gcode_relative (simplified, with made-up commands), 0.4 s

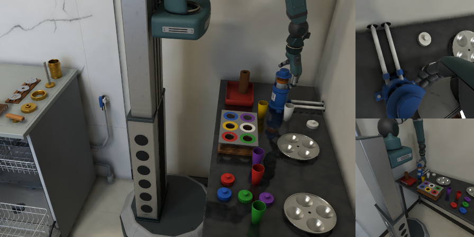R 498 141 1023, -32 51 -80, 42 -68 -60, 88, tips 16 -5 125, 21 98 125, 4 98 125. Camera 242 -1271 1766, -13 80 -58, 99 16 0

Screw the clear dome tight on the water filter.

G91 G1 X1.5 Y6.3 Z0.6 A-0.1 B0.2 C48.0 S88.0
